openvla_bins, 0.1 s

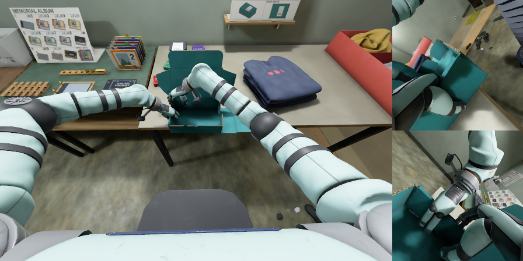R -84 -127 632, -4 46 89, -99 -16 4, 50, tips 13 9 104, 17 73 105, 3 70 105. L -126 -58 670, 0 36 93, -100 -3 2, 8, tips 12 -36 104, 18 -60 105, 3 -54 105. Base. Head -1 52. Camera 1360, 0 -52 -85

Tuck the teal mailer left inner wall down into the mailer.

128 128 128 128 128 128 146 128 128 128 128 128 128 128 128 128 128 128 128 128 128 128 0 128 128 128 128 128 128 128 128 128 128 128 128 128 128
